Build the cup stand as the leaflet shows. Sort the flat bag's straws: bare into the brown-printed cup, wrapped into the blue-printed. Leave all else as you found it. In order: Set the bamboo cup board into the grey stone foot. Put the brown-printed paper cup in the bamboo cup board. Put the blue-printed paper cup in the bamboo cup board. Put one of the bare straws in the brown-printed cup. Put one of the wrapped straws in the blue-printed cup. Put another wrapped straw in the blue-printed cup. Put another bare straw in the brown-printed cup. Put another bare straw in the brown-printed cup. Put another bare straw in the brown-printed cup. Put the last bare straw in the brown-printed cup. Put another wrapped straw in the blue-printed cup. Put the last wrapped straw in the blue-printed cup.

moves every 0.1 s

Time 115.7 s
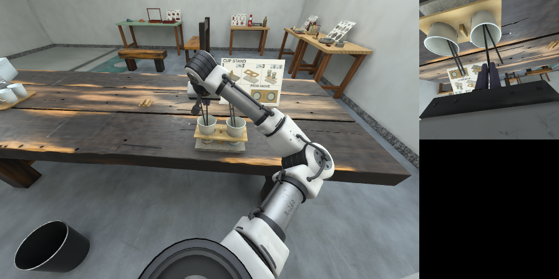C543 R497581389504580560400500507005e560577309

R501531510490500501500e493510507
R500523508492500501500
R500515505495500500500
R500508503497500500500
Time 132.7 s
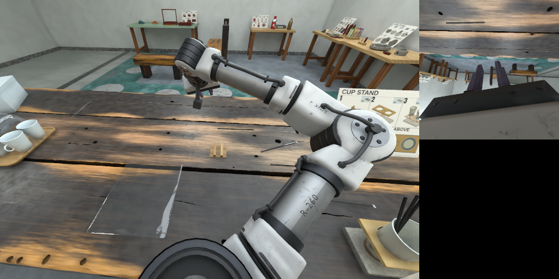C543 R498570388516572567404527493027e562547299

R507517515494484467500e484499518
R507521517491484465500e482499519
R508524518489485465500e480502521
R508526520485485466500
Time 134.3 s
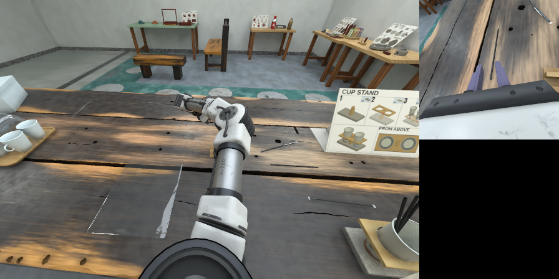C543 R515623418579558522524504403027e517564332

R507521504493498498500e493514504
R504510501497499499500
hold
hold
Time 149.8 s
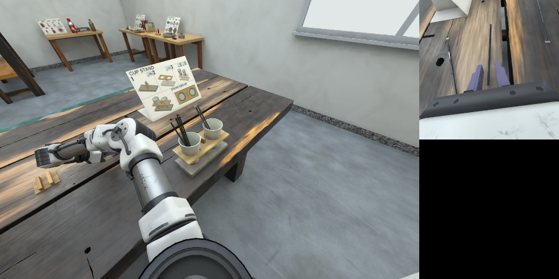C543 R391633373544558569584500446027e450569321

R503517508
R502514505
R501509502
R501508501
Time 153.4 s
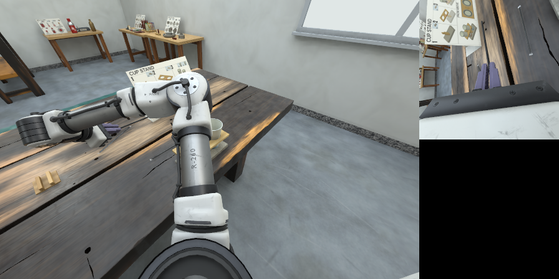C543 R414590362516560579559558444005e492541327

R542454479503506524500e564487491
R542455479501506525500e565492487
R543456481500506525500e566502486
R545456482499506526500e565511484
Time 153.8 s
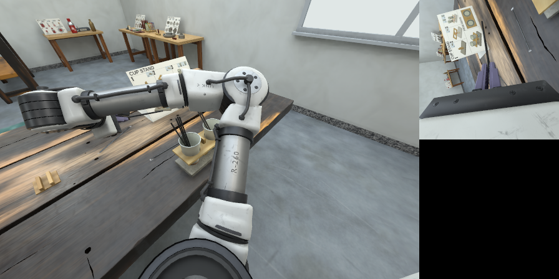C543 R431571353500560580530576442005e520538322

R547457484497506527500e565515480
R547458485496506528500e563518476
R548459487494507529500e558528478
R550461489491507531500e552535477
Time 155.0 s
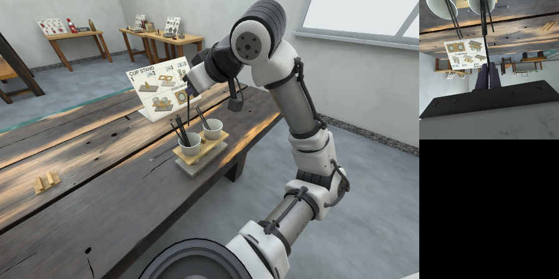C543 R487550349445564554435508424005e568586300

R500553512489503501500
R494551512491502495500
R490548511492500492500e495511503
R488545510491500490500
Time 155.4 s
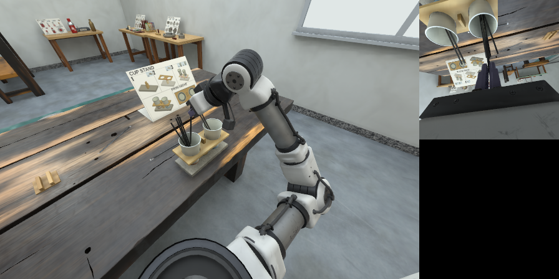C543 R485571354449573545433500425005e567597299

R489541510491500490500
R490537509492500490500
R492531507493500492500e499492504
R494523505494500494500e504484500
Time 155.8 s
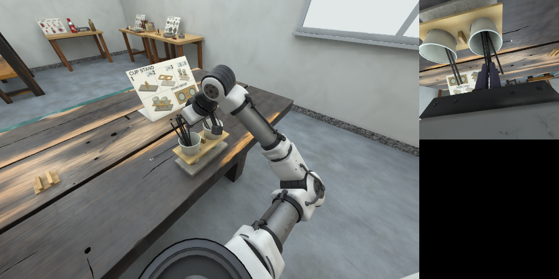C543 R481587358460585536433500425005e564596303

R497515503496500496500e504488499
R498508501498500498500
R499503501
R500501500
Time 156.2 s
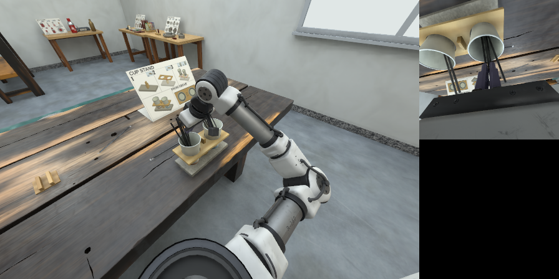C543 R480591359463587532433499426005e565593303

hold
hold
R500500500500500500522
hold
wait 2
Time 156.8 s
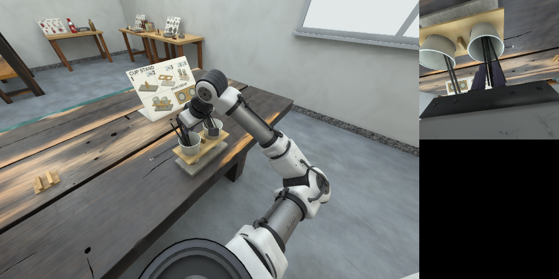C543 R480592359463587532433499426023e565593303

hold
hold
R500499500
R502495498501500500500
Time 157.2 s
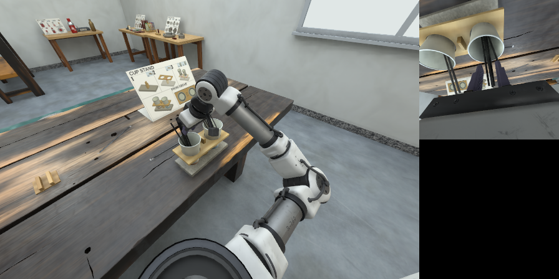C543 R480592359463587532433499426027e565593303

R504488496502500501500
R507477493504499502500
R508467491507496502500
R502460492512492499500
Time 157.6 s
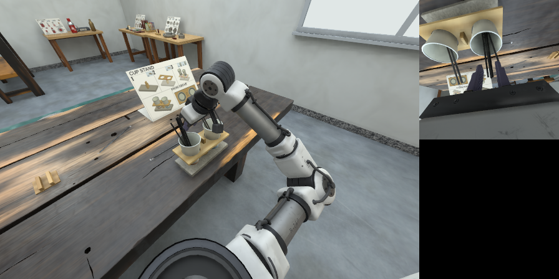C543 R482583356461584537435503424027e566590301

R490458494516487493500e499472506
R473466498519482486500e490464516
R458478503521479480500e480460524
R446493506520479477500
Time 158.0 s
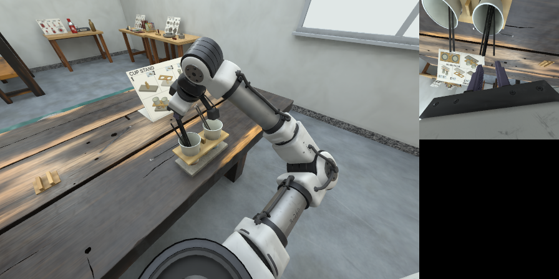C543 R475569355464580547454528416027e562577307

R439504508518480477500
R437513509516481477500
R437518509514482477500e451468529
R438522509512484476500e446468526
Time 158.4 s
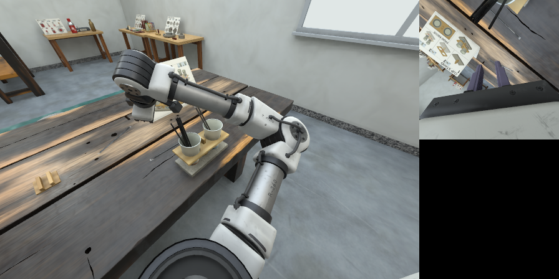C543 R447573359477577560499561421027e543563320

R439524509511485476500e440471523
R440526510510485476500e436477520
R441527510508485476500e432482516
R442529510506486476500e429488512
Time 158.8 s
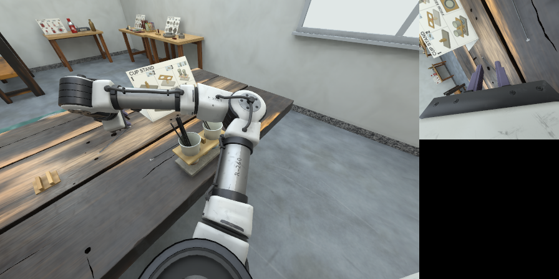C543 R424582362488574566533566432027e516552329

R442531510505487475500e427493508
R443533511504487475500e425499503
R444534511503487474500
R446536511501487474500
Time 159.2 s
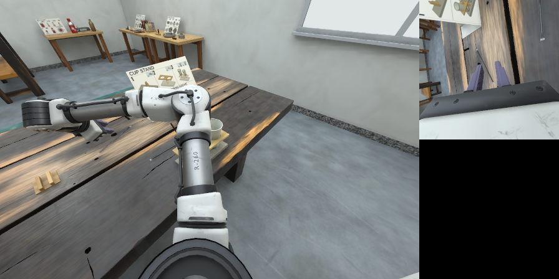C543 R397596367504571570571548448027e485551330

R447539512500488475500
R450543513499489476500
R454545513498489476500
R463544513497491480500
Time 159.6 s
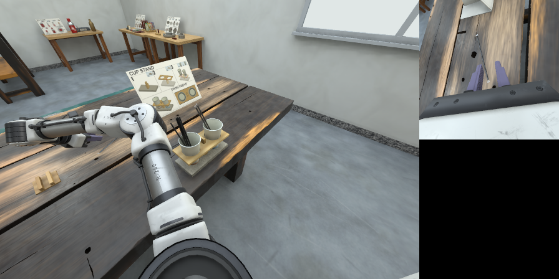C543 R376613372517568571591517461027e455561323

R473541513497493485500e454530478
R484533511498495490500e470522483
R492523507499497494500
R497512504
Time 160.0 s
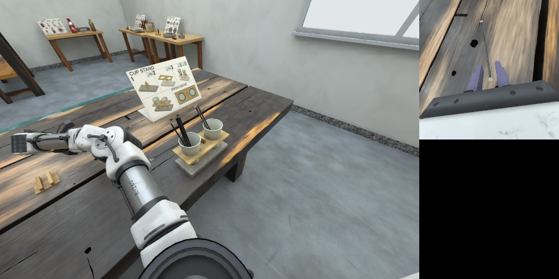C543 R368625376523567570595501468027e441571315

R499505502
hold
hold
R501503503
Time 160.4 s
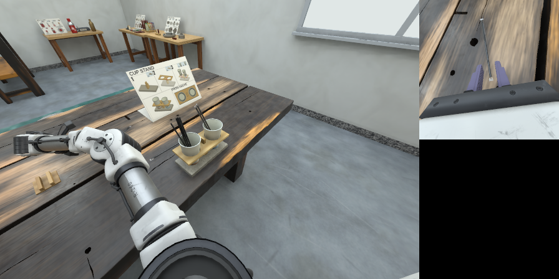C543 R367627376524567570595500468027e440572315

R501506506
R502511511500501500500
R503515515500502500500
R503519517
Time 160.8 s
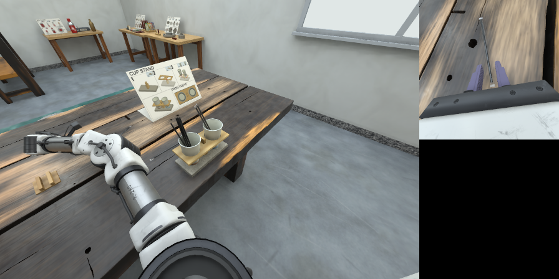C543 R368632382525567570594500466027e439576314

R502519515
R502518510
R501514506
R500510503
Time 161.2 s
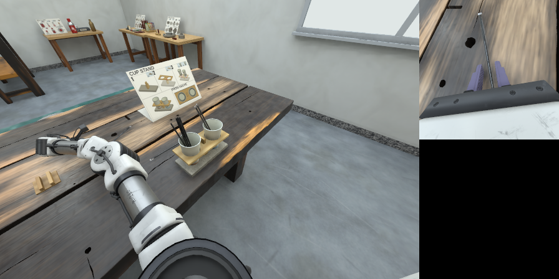C543 R369638385525567570594500466026e437581313

R500507502500501500500
R500508501500501500500
hold
R501508501
hold
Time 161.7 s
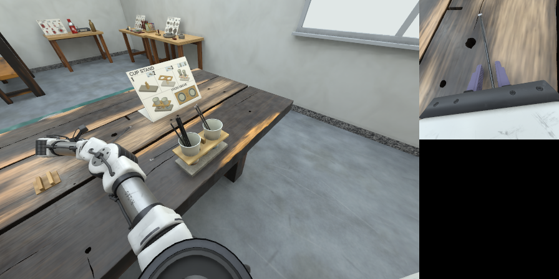C543 R369638386526566570594500465027e436582312

R501508501499500501473
hold
hold
hold
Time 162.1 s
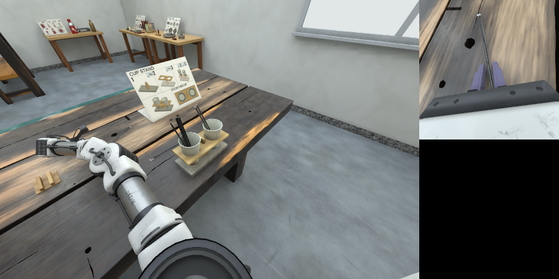C543 R369638386526566570594500465010e436582313

R499508502
hold
R499507502
R499502502
R499494502
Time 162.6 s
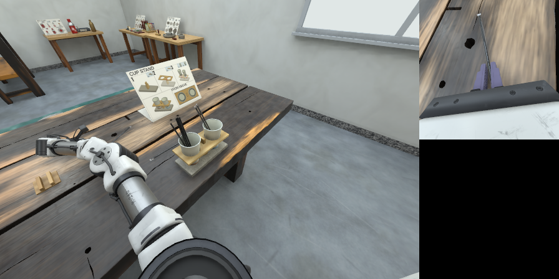C543 R369638386526567570594500465009e436582313

R500482501
R500471500
R500472500
R500482500e500487500
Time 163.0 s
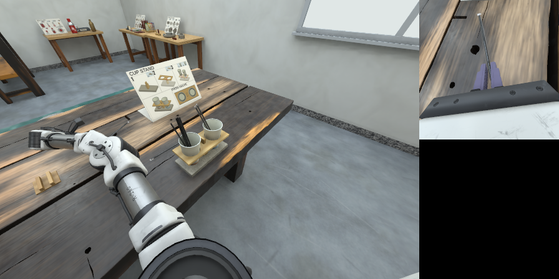C543 R369629386525567570594501466009e438577314

R500491500500500499500
hold
R500499500
hold
hold
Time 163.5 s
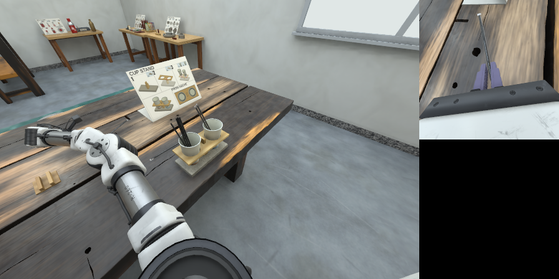C543 R369627386526567570594500466009e438575313

hold
R503495500500500501500
R508487500501501502500
R517476500501502504500
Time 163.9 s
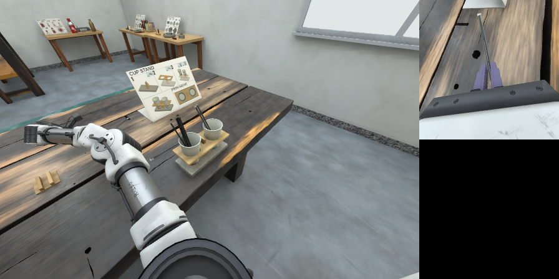C543 R371623386525567570594502465009e440572315

R526469498502502505500
R536462498502503507500
R543459497502504508500e555464521
R548458497502504509500e558462516
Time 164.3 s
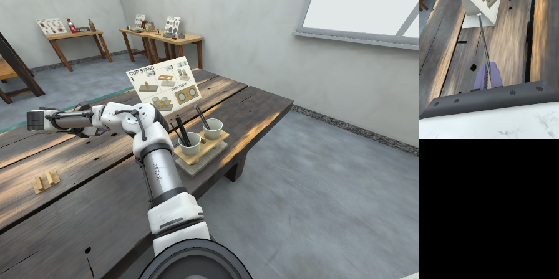C543 R386607385520567572591514462009e460559325

R551460496503504509500e560465511
R552462496503505509500
R552463496502505510500e562485507
R553463497502505511500e564491504
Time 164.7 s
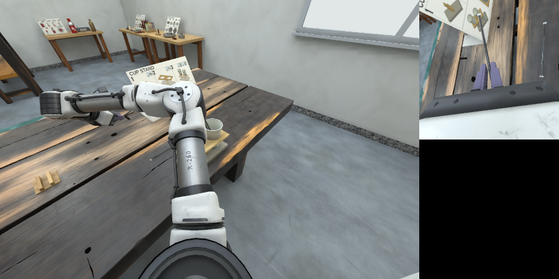C543 R405593383516566574587526458009e485548329

R554464497503505512500
R554465496503506513500e563494494
R554466496502506515500e563506494
R555467497502506516500e562510491
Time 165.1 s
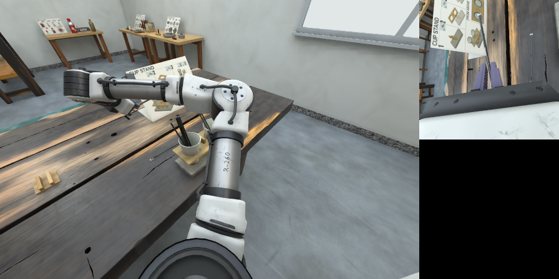C543 R430576381507565575575547453009e512546328

R555467498502507517500e561507485
R555467497502507518500e559507480
R555468497501507519500e557511477
R556470497500507521500e555516475
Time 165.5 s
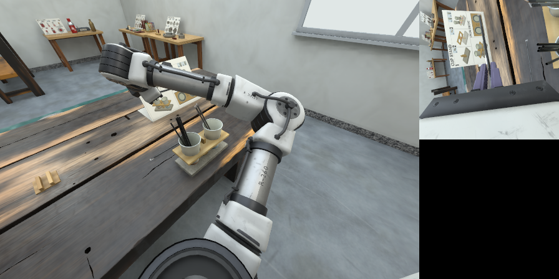C543 R451564380499564577558563448009e537550320

R556471497500508523500e553515470
R557472496499509525500e549520469
R556474496497509527500e542526471
R556477497495510529500
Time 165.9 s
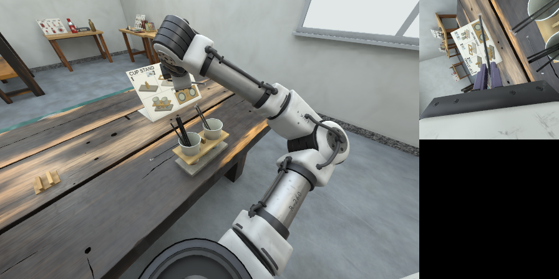C543 R477551378483563576520578441009e558559308

R555480497493511531500
R552484496490511534500
R547489497488511535500
R541497498485511534500e513533487
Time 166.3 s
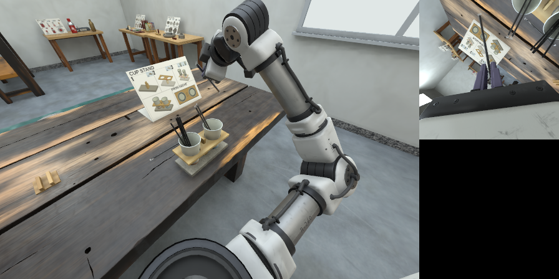C543 R498545377464561571472566430009e568575300

R534504498483511534500e509531488
R527512498481511532500e506530490
R519520499479510530500e503530492
R510528501479508525500
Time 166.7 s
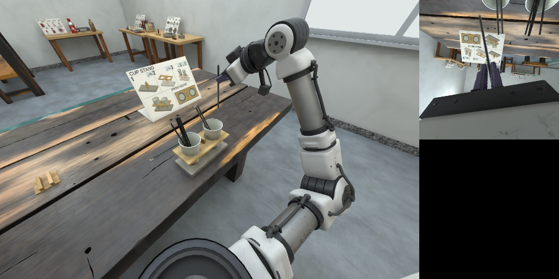C543 R509552376446559561440523424009e571588296

R504534503481507518500
R497540505484505509500
R492542507487503501500
R490543509490501495500e496507504
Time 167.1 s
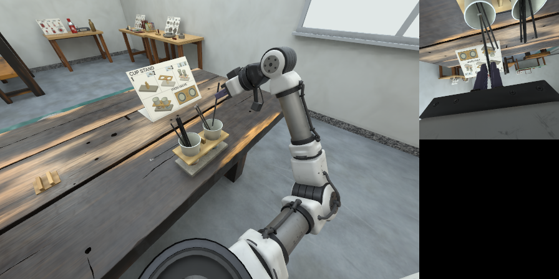C543 R507568378443565550433500425009e569597296

R490542510492501492500
R491539509492500491500
R491535508492500492500
R492529506494500493500
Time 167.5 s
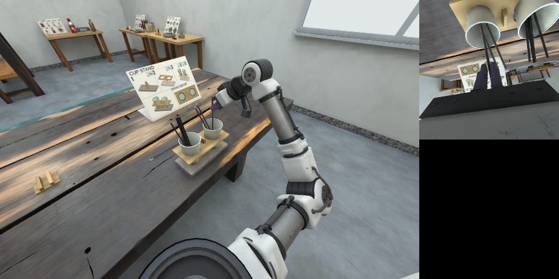C543 R503584382452577542433499426009e567598299

R494522505495500494500
R496514503497500496500
R498508502498500498500
R499503501499500499500e501496500
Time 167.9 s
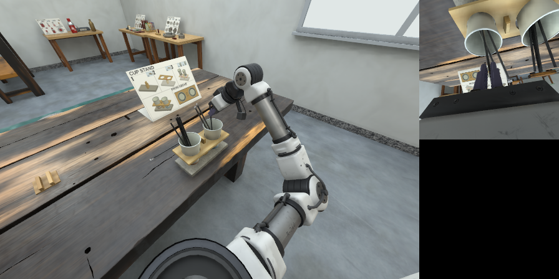C543 R502589383456581539433499426009e565598301

R500501500
hold
hold
R500500500500500500518
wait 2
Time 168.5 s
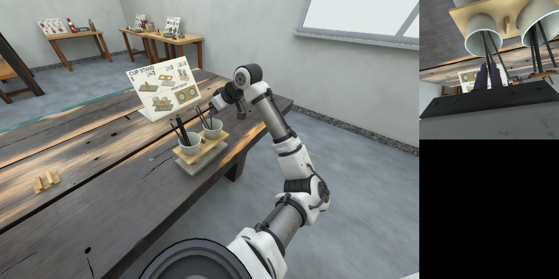C543 R502590383456581539433500426009e566598300

hold
hold
hold
R500499500
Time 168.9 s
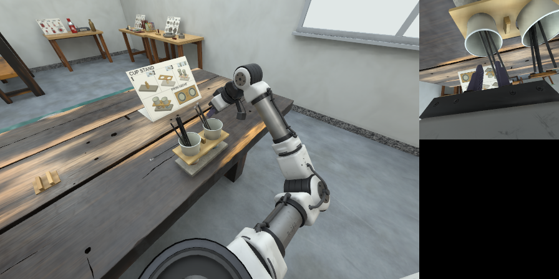C543 R502590383456581539433500426027e566598300

R502495498501500501500
R504489496502500502500
R507479494504499502500
R508470494507498501500
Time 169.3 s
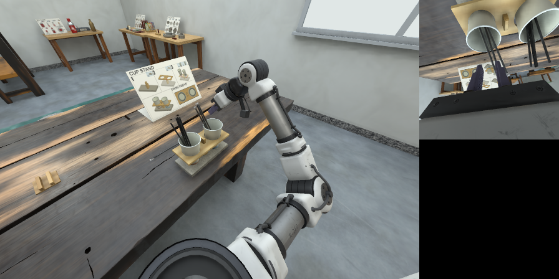C543 R504583382454578542434501425027e567597299

R504463497512496496500
R497460503516493490500e502476504
R484465513520491482500e496468512
R471474520521489475500e490463517
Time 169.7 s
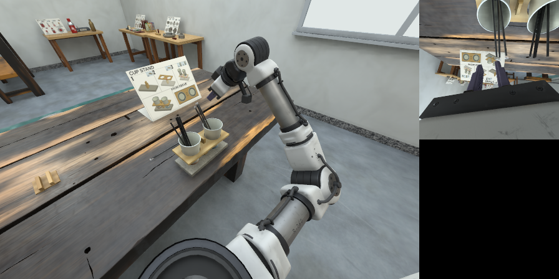C543 R500568385463574556445532422027e567587301

R458485523519488470500
R452495521517488466500
R448508516514488464500
R447515510510488463500e465460526
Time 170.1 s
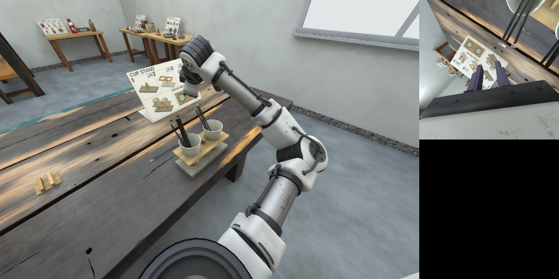C543 R480569392488572568485567427027e557573312

R447522502506489463500e459459525
R449527495502490463500
R452532487498490464500
R456537481495490465500
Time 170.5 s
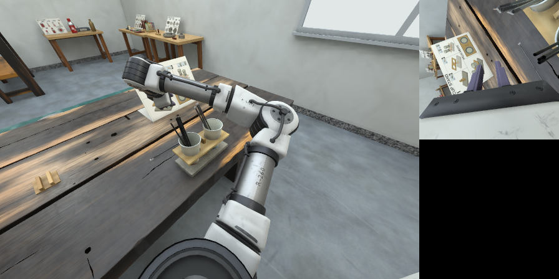C543 R461577390512571570527565429027e538556322

R461540476493491468500
R465543473490492470500
R469546470488493473500e446493513
R473549469487494476500e448491508
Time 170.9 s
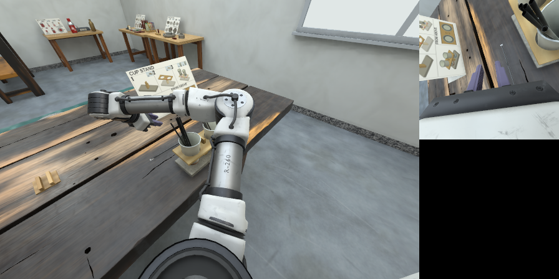C543 R445598377538568563562532428027e515552329

R479551470488495480500e453497506
R484553473488495483500e458503505
R490551478490496487500e468511505
R494545484492498491500e476512504
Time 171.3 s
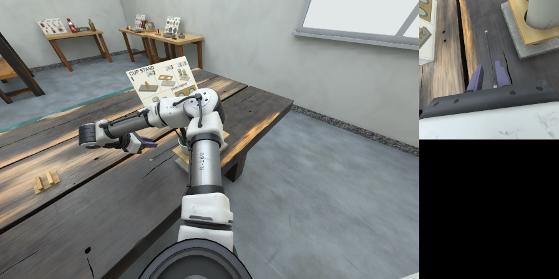C543 R439617368549567556570507429027e497553332

R498534491495499495500e483504501
R499521496497499498500e490500500
R500509499
hold
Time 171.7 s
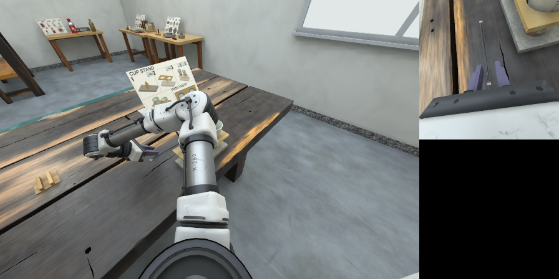C543 R439627366552567553571500430027e492555332

R500501500
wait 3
R500499500
hold
hold
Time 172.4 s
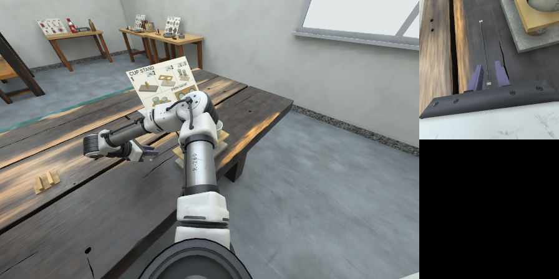C543 R438627365552567553571500430027e492555332

hold
R500503503
R501506505500501500500
R503511508
R505515511500501500500
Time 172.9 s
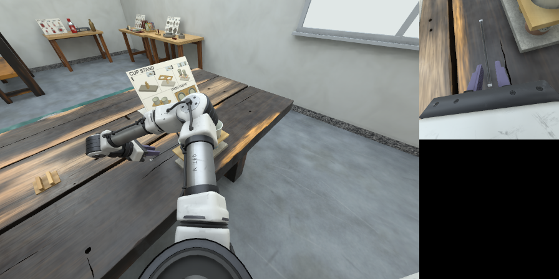C543 R439629367552567553571500429027e492557332

R506518512500502500500
R505519511
R503517508
R502514504
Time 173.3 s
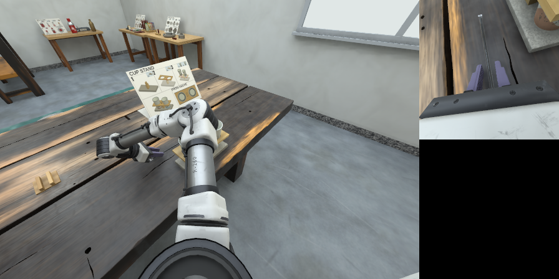C543 R441637372553567552569500428027e492562334

R501509502500500500500
R501507501
hold
hold
R501507501499500501473
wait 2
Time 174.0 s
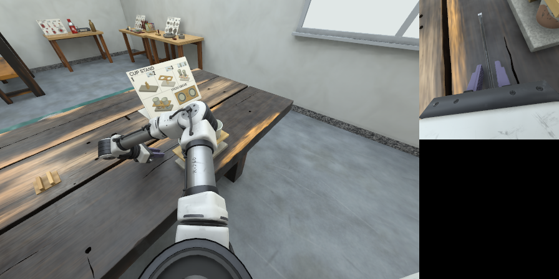C543 R441638373554567552569500428027e492563334

hold
hold
hold
hold
